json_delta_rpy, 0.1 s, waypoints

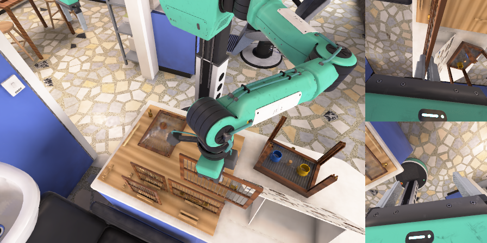R 475 -348 469, 0 0 -100, 0 -100 0, 110. L 634 520 423, -4 20 -98, -97 -24 -1, 5. Base. Camera 840 585 930, -44 -39 -81, -65 76 -2

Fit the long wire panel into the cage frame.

{"right": {"position": {"x": 0.6, "y": 0.2, "z": -0.3}}, "left": {"position": {"x": -64.7, "y": 37.5, "z": 14.7}, "rotation": {"roll": 0.3, "pitch": 0.5, "yaw": 2.2}, "grip": 0.00}, "base": {"forward": -0.2, "left": 0.0, "turn_left": 0.0}}
